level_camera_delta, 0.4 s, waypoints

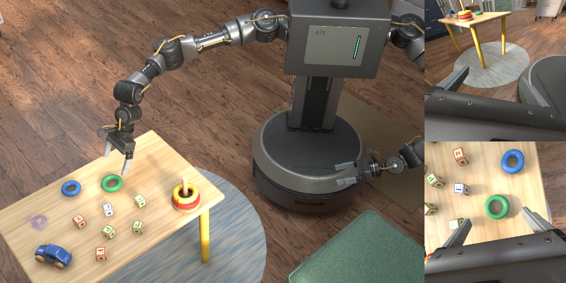R -363 1332 1259, -31 91 -27, -66 0 75, 110. L 495 1460 1314, -94 33 7, 18 31 93, 110. Camera 1896, 0 70 72, 100 0 0

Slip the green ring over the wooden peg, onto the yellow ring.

R499529500500499500500 L500529500500500500500
